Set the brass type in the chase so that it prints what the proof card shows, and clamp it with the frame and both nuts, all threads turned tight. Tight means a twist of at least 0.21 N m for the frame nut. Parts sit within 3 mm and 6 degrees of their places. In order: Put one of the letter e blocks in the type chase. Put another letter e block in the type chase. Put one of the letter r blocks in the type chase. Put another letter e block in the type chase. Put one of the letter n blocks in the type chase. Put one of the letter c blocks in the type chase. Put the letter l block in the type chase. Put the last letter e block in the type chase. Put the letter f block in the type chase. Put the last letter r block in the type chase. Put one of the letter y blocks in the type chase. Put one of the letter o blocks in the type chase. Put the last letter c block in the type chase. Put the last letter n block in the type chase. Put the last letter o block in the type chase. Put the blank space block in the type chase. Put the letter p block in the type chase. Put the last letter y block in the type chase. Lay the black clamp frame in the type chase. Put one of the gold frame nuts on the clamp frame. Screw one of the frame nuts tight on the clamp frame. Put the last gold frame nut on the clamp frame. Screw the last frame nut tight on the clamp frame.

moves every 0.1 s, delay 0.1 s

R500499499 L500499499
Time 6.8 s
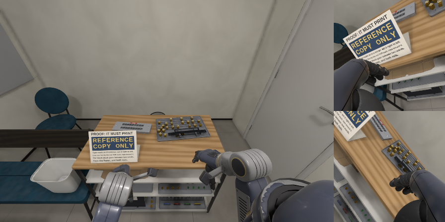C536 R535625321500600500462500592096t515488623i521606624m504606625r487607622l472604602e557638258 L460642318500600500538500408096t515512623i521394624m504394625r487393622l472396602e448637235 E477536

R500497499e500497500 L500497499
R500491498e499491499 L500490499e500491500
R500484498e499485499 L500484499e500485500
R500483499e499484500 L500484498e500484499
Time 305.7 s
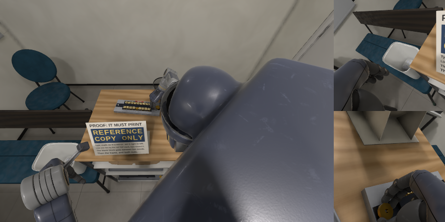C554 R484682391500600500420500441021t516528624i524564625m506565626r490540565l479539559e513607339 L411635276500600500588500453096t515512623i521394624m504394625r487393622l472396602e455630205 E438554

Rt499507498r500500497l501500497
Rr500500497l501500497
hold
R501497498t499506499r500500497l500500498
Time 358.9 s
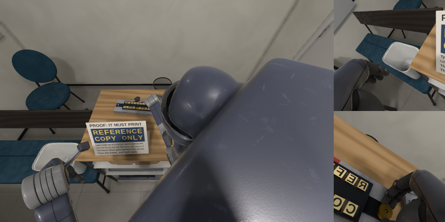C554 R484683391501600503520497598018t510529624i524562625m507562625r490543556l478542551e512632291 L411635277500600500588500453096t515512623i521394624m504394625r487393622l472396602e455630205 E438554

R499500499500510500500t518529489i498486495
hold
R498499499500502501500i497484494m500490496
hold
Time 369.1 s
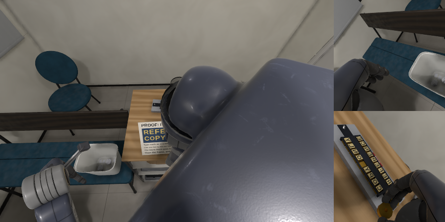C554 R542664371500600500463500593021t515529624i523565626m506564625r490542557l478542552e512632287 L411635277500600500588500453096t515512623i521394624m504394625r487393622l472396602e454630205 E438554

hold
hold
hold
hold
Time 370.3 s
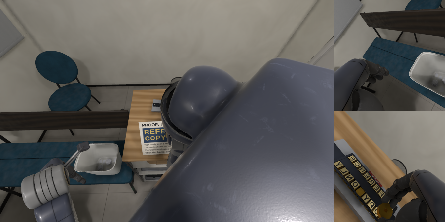C554 R525664385500600500477500597021t515529625i523565626m507565625r490542557l478542552e512632288 L411635277500600500588500453096t515512623i521394624m504394625r487393622l472396602e455630205 E438554

R462507533501508500500
R460508529501508500500
R457510522501507500500
R454511514501507500500
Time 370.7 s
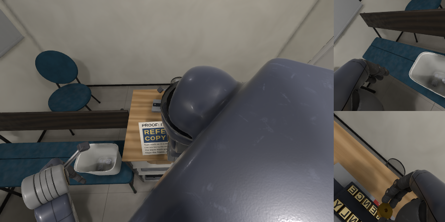C554 R507668399500600500489500599021t515529625i523565626m507565625r490542557l478542552e511631296 L411635277500600500588500453096t515512623i521394624m504394625r487393622l472396602e455630205 E438554

R453512504500507500500
R456511496500507500500
R463510493501508500500
R471509491501508501500
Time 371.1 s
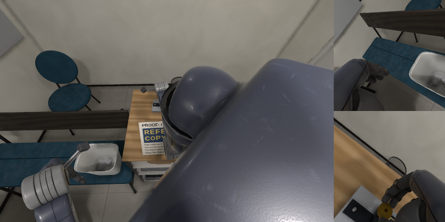C554 R486674401501600500501500600021t515529625i523565626m507565625r490542557l478542552e508630299 L411635277500600500588500453096t515512623i521394624m504394625r487393622l472396602e455630205 E438554

R480508492501506501500
R489506495500504500500
R495503497500502500500
hold
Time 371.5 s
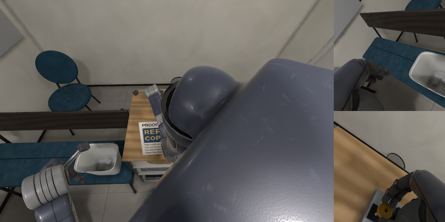C554 R479677399500600500508500600021t515529625i523565626m507565625r490542557l478542552e506630299 L411635277500600500588500453096t515512623i521394624m504394625r487393622l472396602e455630205 E438554

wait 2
R501499499
Rt501509497i500496498m499496499
R501502499t501511497i500495498m499495499r500501499
R500505499499500500500
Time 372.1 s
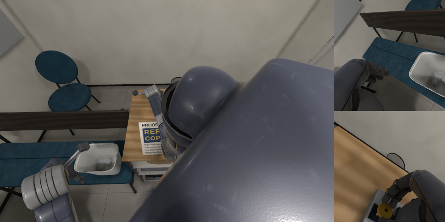C554 R479678399500600500508500600021t515529624i524565625m506565625r490542557l478542552e506630299 L411635277500600500588500453096t515512623i521394624m504394625r487393622l472396602e455630205 E438554

R500505498t501511497i499494499m500494498l500500499
R500504498
R501504498r500500499
R501503499
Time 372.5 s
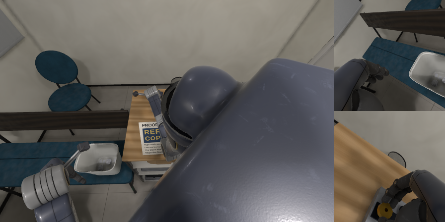C554 R479681398500600499508501600021t515529624i524565625m506565626r490543556l478542551e506630299 L411635277500600500588500453096t515512623i521394624m504394625r487393622l472396602e455630205 E438554

R500502499
R500501499
hold
hold
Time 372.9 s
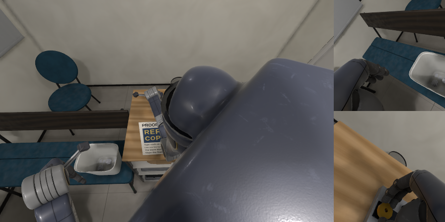C554 R479682398500600499508501600021t515529624i524565625m506564625r490543556l478542551e506630299 L411635277500600500588500453096t515512623i521394624m504394625r487393622l472396602e455630205 E438554

R500500499500520500500
R500500499500539500500
R500500499500547500500
R501500500500550500500
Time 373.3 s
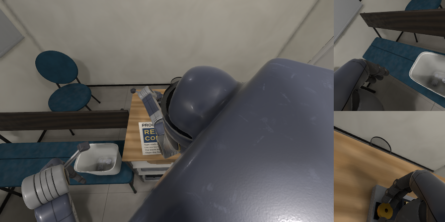C554 R479682399499600500552501585020t514529624i524564625m506564625r490543556l478542551e500628305 L411635277500600500588500453096t515512623i521394624m504394625r487393622l472396602e455630205 E438554

R501500500500551499500
R501499499500549499500
R501499499500533499500t504513497i500497499
R501499499499513500500
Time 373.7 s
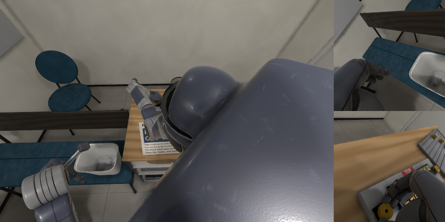C554 R479682399500600501593500538020t513529624i524563625m506564625r490543556l478542551e490620316 L411635277500600500588500453096t515512623i521394624m504394625r487393622l472396602e455630205 E438554

hold
hold
R501499499500499500500t502511497m500496498
R501499499500495500500t500504499i500498499m500498499
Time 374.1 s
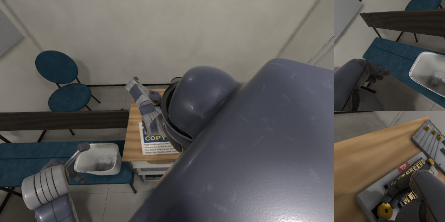C554 R479682399500600500594500533020t515529624i524564625m506564625r490543556l478542551e488618319 L411635277500600500588500453096t515512623i521394624m504394625r487393622l472396602e455630205 E438554

R501499500500478500500t500499500i500501500m500501500
R501499499500461500500t500498500i500502500m500502500
R502499498500454500500t500498500i500504500m500503500
R501500498500453501500t499497500i500504500m500504500
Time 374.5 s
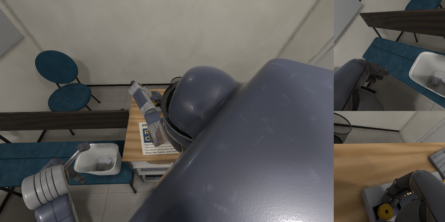C554 R479682399500600499574501568024t515526624i524565625m506566625r490543556l478542551e494624312 L411635276500600500588500453096t515512623i521394624m504394625r487393622l472396602e455630205 E438554

R500499499501453501500t499495500i500506500m500506500r500500503l500499503
R500499499501454500500t500496500r500499504
R500499499501454500500t500498500r500498507l501498506e524505490
R500499499501455501500e528502500
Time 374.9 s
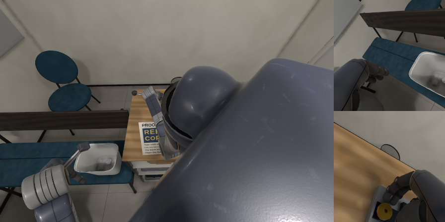C554 R479682399501600499503501600035t515522624i524571625m506572625r490541560l478540554e507630300 L411635277500600500588500453096t515512623i521394624m504394625r487393622l472396602e455630205 E438554

R501499498500457501500r500501503l500500503e524500506
R501499499500459501500r500500502l500500502
R500499499500459501500r500500502
R500499499500457501500r500499502
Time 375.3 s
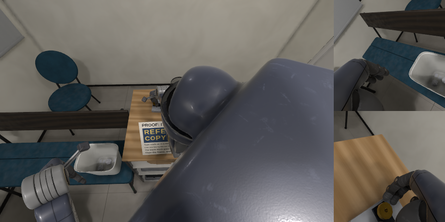C554 R479682399501600500443501582036t515521624i524572625m506572625r490541565l478539558e515629304 L411635277500600500588500453096t515512623i521394624m504394625r487393622l472396602e455630205 E438554

R500499499500454501500l501500501
R500499499500453501500
R501498499499453501500t500507500i499494500m500494500
R501498499499452500500t500512500i499489500m500489500
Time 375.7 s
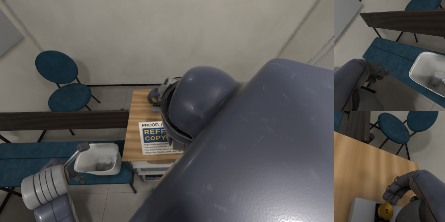C554 R479682399501600500403501525033t515523625i524571625m506571625r490540566l479539559e518622321 L411635277500600500588500453096t515512623i521394624m504394625r487393622l472396602e455630205 E438554

R500498499500460501500t500502500i499500500m500499500
R500497499500479501500t501506498i500498499m500498499r500500499l500500499
Rt501509497i500496499m500498499r500500497l500500497
Rt501512497i500494499m500494498
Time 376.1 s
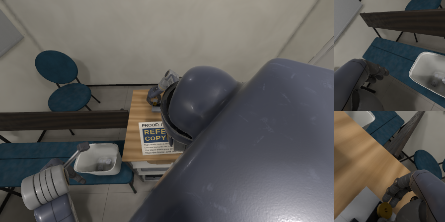C554 R479682399500600500401500488023t515528624i523567625m506566625r490541565l479539559e517613332 L411635276500600500588500453096t515512623i521394624m504394625r487393622l472396602e455630204 E438554

Rm500496499r500500497l501501497
Ri499495499r500500497l501501498
Rm500496499l501501498
R500498498500507500500r500500497l500500498
R500499498500524500500l500500498
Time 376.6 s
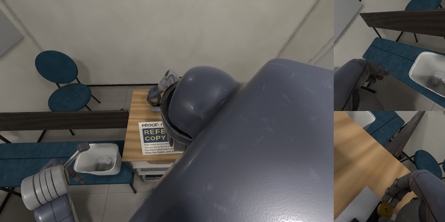C554 R479682399500600500401500489021t515530624i524566625m506565625r490540561l479540554e517614331 L411635276500600500588500453096t515512623i521394624m504394625r487393622l472396602e455630204 E438554

R500499498500540500500
R500499498500547500500t503511498r500501497l500501498
R500499498500550500500e498523455
R500499498500550500500
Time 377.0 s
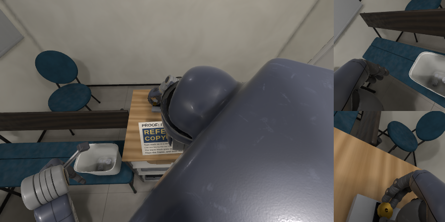C554 R479682399500600499408501539020t513530624i524565625m506564625r490541558l479541552e517624316 L411635276500600500588500453096t515512623i521394624m504394625r487393622l472396602e455630205 E438554

R499498499501548500500t505510497r500501499l500501499e485512466
R499498499501546500500e477508473
R499499499501545500500e475505481
R499499500501543499500e477502490
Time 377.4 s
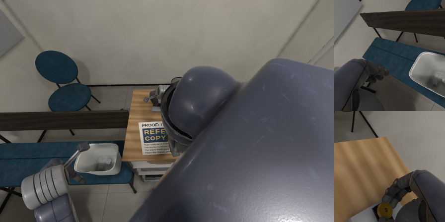C554 R479682399500600499458501591020t514530624i524566625m506564625r490542556l478542551e512630301 L411635277500600500588500453096t515512623i521394624m504394625r487393622l472396602e455630205 E438554

R499498500500541499500
R499498500500542499500
R500499500500546499500
R500499500501549499500
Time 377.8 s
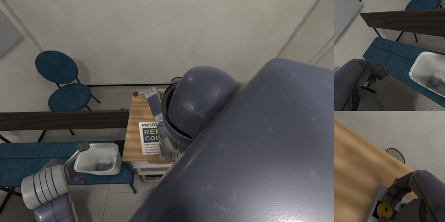C554 R479682398500600499530501596020t515530624i524566625m506564625r490542556l478542551e501629302 L411635277500600500588500453096t515512623i521394624m504394625r487393622l472396602e455630205 E438554

R500498501501551499500
R500498501500551499500
R500498501500549500500t504511497m500499499r499501499
R500498501500543499500t503508498i499497499m500499500r500501500
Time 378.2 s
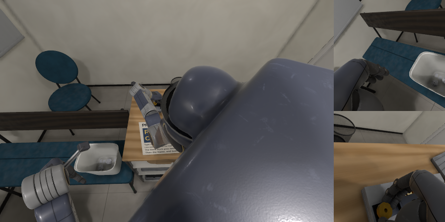C554 R480682399499600500587501549020t514529624i524565625m506563624r490542556l478542551e489620316 L411635277500600500588500453096t515512623i521394624m504394625r487393622l472396602e455630205 E438554

R501497501500525499500t501502500i500499500m500499500r501500500
R501497501500503500500t501499500i500501500m500501500r500499500
R501498500500479500500t501498500i500503500m500502500
R500498499500462500500t501498500i500504500m500504500
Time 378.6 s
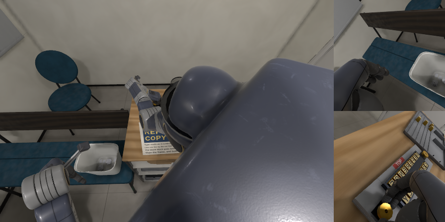C554 R480682398499600500598501522022t513527624i523565625m506563625r491542556l478542551e485615322 L411635277500600500588500453096t515512623i521394624m504394625r487393622l472396602e455630205 E438554

R500499498500454500500t501497500i500505500m500505500r500500501
R500499498500450500500t500496499i500504500m500506500r500500503l500499501
R500499499500450500500t500495499r500499503l501498505
R500499499501450500500t500498500m500503501r500499506l500498504
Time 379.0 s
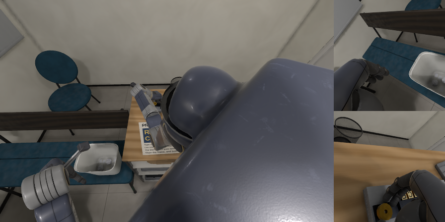C554 R479682399500600499564501577031t515523624i523570625m506569625r490542557l478542551e496626306 L411635277500600500588500453096t515512623i521394624m504394625r487393622l472396602e455630205 E438554

R501499499501451501500l501498506e528508484
R500499499501453501500e530504495
R500499500501456501500r500500502l501500504e527500504
R501500499500459501500r500500502l500500502e521498510
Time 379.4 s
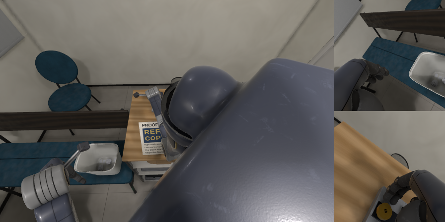C554 R479682399500600499495501600036t514521624i523571625m506572625r490541563l479539558e509630299 L411635277500600500588500453096t515512623i521394624m504394625r487393622l472396602e455630205 E438554

R501500499500459500500r500500502
R501500499500458500500r500500502
R501499500500457501500
R501499500499454501500
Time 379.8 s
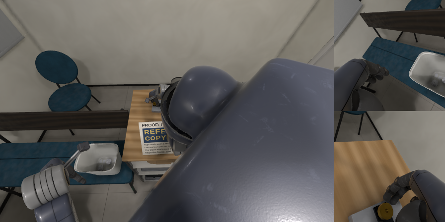C554 R479682399501600500430501572036t514521624i523571625m506572625r490540566l479539559e516628308 L411635277500600500588500453096t515512623i521394624m504394625r487393622l472396602e455630205 E438554

R501499500499451501500t501503500i500498500m500496500
R501498499500451501500t501512500i500489500m500488500
R501498499500453501500t501504499i500499500m500498499
R501497499499469501500t500503500i500498500m500496500
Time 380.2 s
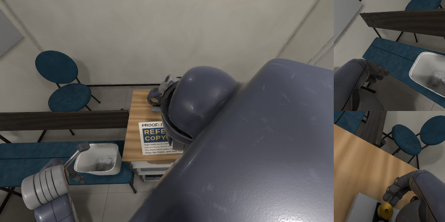C554 R479682399501600500401501516028t515525624i523568625m506568626r490540566l479539559e518620323 L411635277500600500588500453096t515512623i521394624m504394625r487393622l472396602e455630205 E438554

R501497499499488500500i500499500
R501498498500498500500t500506499i500495499m500495499r500500499l500500499
Rt500510498i500494499m500494498r500500497l501500497
Rt501508498i500496499m500495498
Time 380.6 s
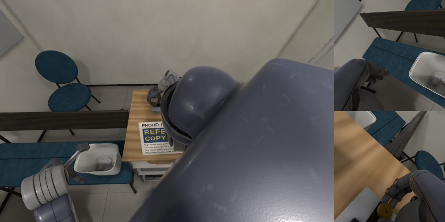C554 R479682398500600500401500487022t515527624i524565625m506564626r490540566l479539559e517613332 L411635276500600500588500453096t515512623i521394624m504394625r487393622l472396602e455630204 E438554

Rr500500497l501501497
R500499499500506500500r500500497l501500497
R500499498500523500500i499496499l500500498
R501499498500539500500r500500497l500500498
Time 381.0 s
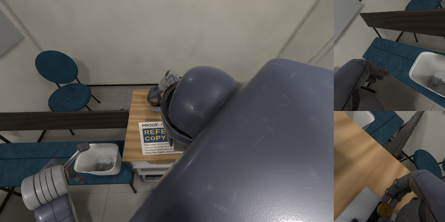C554 R479682399500600500400500491021t515529624i524565625m507564625r490540562l479540556e517614331 L411635276500600500588500453096t515512623i521394624m504394625r487393622l472396602e455630204 E438554

R501499498500547500500
R500499498500549499500t502509498i499496499r500501497l500501498
R500499499500549499500t502510498i499495499m499495498l500501498
R499499499501548500500m499494498
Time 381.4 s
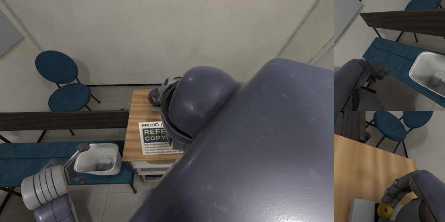C554 R479682399501600499416501555021t515529624i524565625m507564625r490540559l479540553e517626312 L411635276500600500588500453096t515512623i521394624m504394625r487393622l472396602e455630205 E438554

R500499499501547500500r499501498l500501499e482509472
R500499499501545500500l500501499e475505480
R500499499501543499500e476502488
R500499499500542499500r500502499
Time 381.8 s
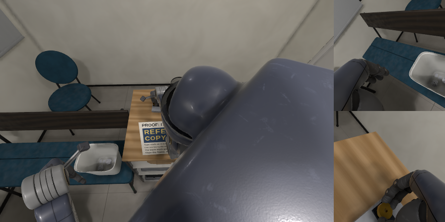C554 R479682399499600499480501598020t515529624i524565625m506563625r490542556l478541551e507630298 L411635277500600500588500453096t515512623i521394624m504394625r487393622l472396602e455630205 E438554

R500499499500542499500
R500499500500545499500
R500499500500548499500
R500499500500550499500
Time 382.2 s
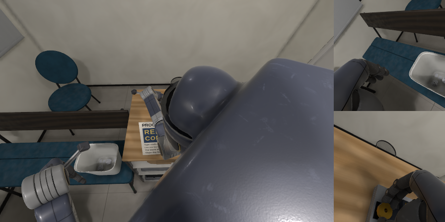C554 R479682399499600499537501593020t516528624i524564625m506562625r490543556l478541551e502629302 L411635277500600500588500453096t515512623i521394624m504394625r487393622l472396602e455630205 E438554

R500499500500550499500t501511497m500497499
R500499500500549500500
R501499500500545500500t501509498i500497499
R501498499500527499500t501504500i500499500m500499500
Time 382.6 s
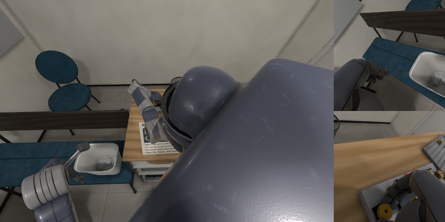C554 R479682399499600500591501542020t514528624i523563625m506562625r490543556l478541551e489620316 L411635277500600500588500453096t515512623i521394624m504394625r487393622l472396602e455630205 E438554

R501498499500506499500t501500500i500501500m500501500
R501499499499483500500t502498500i500503500m500502500
R500499499499464500500t502497500i500504500m500503500
R500499498500455500500t501497500i500505500m500504500
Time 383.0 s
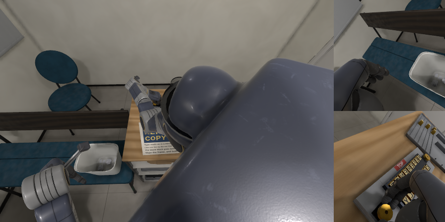C554 R480682399500600500593500538025t515525625i524565625m506564625r490543556l478541551e489620315 L411635276500600500588500453096t515512623i521394624m504394625r487393622l472396602e455630205 E438554

R500499498500451501500t500495500i500506500m500507500r500499502l501498502
R500500499500450501500t500497500r500498506l501498505
R500500499500450500500t500499500r500498504l501498505
R500499499501451500500r500497504l500499503e528508483
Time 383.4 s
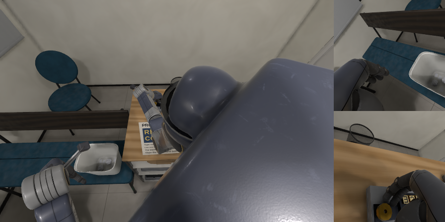C554 R479682399500600499551501586035t515521625i524571625m506570625r490542558l479540553e499628304 L411635277500600500588500453096t515512623i521394624m504394625r487393622l472396602e455630205 E438554

R500498499501453501500r500498504l500500502e530505493
R500499499500455501500l500500502e527502501
R500500499500458501500e522499508
R501499500500460501500r500500502l500500502
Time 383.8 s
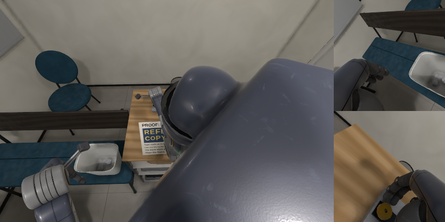C554 R479682399501600499474501597035t515521625i524572625m506571625r490539564l479539557e513630301 L411635277500600500588500453096t515512623i521394624m504394625r487393622l472396602e455630205 E438554

R501499499500458501500r500501501
R500499499500457501500r500501501
R501499500500455501500r500501501
R501499500499452501500t500503500i500499500m501498500
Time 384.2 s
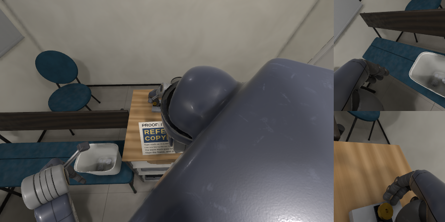C554 R479682398501600500427501568035t515521625i524572625m506572625r490540565l478539559e516628308 L411635277500600500588500453096t515512623i521394624m504394625r487393622l472396602e455630205 E438554

R501499500499451501500t500511500i500491500m501490500
R501498500500453501500t500504499i500499500m500499500
R501497499500465501500t500503500i500498500m500498500
R501497498499484501500i500495500m500499500
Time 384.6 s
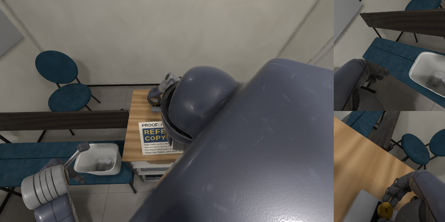C554 R479682399501600500400501496026t515527625i524568625m506567625r490540566l478539559e517614331 L411635276500600500588500453096t515512623i521394624m504394625r487393622l472396602e455630205 E438554

Rt500499500i500496500m500499500
R501498498500500500500t500499500i500495500
Rt500505499i500499499m500498499
Rt501509498i499497499m500496499r500500498l501500499
